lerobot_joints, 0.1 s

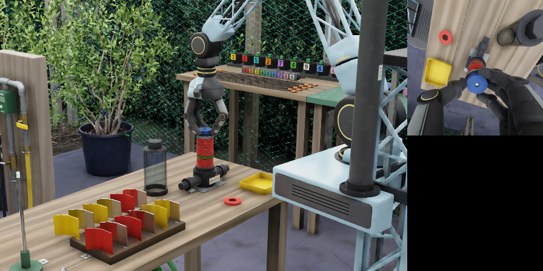R joints 9 26 12 111 -8 44 -17, 661 15 202, 0 0 -100, 90 44 0, 39, tips 0 -28 175, 30 15 175, 0 34 179, -30 15 174. Torso joints 513. Camera -771 1301 745, 72 -64 -28, -66 -75 0
{"j1.pos": 8.6, "j2.pos": 26.0, "j3.pos": 12.4, "j4.pos": 111.1, "j5.pos": -8.1, "j6.pos": 43.9, "j7.pos": -17.5, "grip.pos": 26, "thumb_x.pos": 0.0, "thumb_y.pos": -28.2, "thumb_z.pos": 175.2, "index_x.pos": 30.3, "index_y.pos": 15.3, "index_z.pos": 174.6, "middle_x.pos": 0.0, "middle_y.pos": 34.2, "middle_z.pos": 178.6, "ring_x.pos": -30.3, "ring_y.pos": 14.5, "ring_z.pos": 174.2, "t1.pos": 512.9}

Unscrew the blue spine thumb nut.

{"j1.pos": 13.3, "j2.pos": 27.0, "j3.pos": 18.5, "j4.pos": 110.5, "j5.pos": -11.7, "j6.pos": 44.8, "j7.pos": -39.3, "grip.pos": 16, "thumb_x.pos": 0.0, "thumb_y.pos": -5.1, "thumb_z.pos": 166.8, "index_x.pos": 30.3, "index_y.pos": 14.5, "index_z.pos": 174.5, "middle_x.pos": 0.0, "middle_y.pos": 8.7, "middle_z.pos": 171.5, "ring_x.pos": -30.3, "ring_y.pos": 13.8, "ring_z.pos": 174.2, "t1.pos": 512.9}
